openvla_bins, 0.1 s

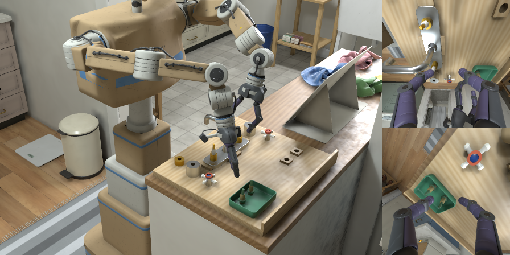R 136 131 1412, 21 94 27, -7 -26 96, 50, tips 0 -33 146, 0 33 147. L 171 -7 1535, -25 92 29, 77 38 -51, 50, tips 0 33 146, 0 -33 147. Base. Camera 960, 0 -85 -52

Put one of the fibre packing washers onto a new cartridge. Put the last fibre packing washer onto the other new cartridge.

123 127 130 127 100 122 101 128 128 128 128 128 128 137 127 138 136 119 119 101 128 128 128 128 128 128 128 128 128
